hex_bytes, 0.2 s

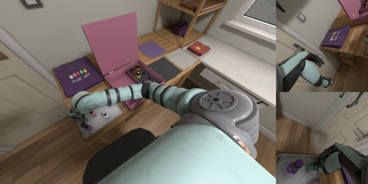R -287 519 155, 1 100 0, -100 1 6, 10, tips 11 26 104, 19 48 106, 3 49 105. L -511 348 69, 0 100 0, 28 0 -96, 46, tips 13 -9 105, 17 -69 106, 4 -68 106. Base. Head -32 52. Camera 591, 5 84 54, 100 -6 0

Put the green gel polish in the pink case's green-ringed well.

7F58016FC800800800FFF8008008008008008008008008008008008008008008006E6800800800800800800800800800800800800800800
